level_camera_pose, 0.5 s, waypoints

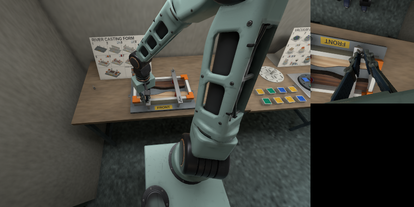R -56 564 380, 0 100 0, -86 0 -51, 14. Base. Head -5 58. Camera 1551, 0 85 53, 100 0 0
R486641345500600500414500449014 B500500500 E500500

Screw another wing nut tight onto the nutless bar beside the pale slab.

R489644349500600501421500438000 E504499
